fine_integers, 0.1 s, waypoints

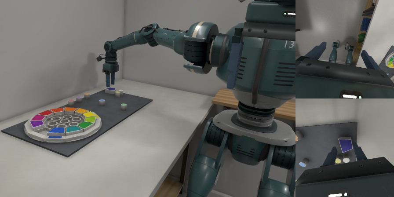R -136 -782 844, 1 1 -100, -97 -25 -1, 51. L 477 51 1127, 0 0 -100, 0 -100 0, 110. Base. Camera 874 62 1215, -82 -48 -32, -52 85 7
-13596,-78195,84378,-24764,19079,-57,5122,47748,5097,112651,31412,-10,-2,11000,0,0,0

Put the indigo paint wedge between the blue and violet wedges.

-13719,-78309,83971,-24786,19130,-33,5122,47781,5134,112533,31415,-6,-3,11000,-16,-23,3
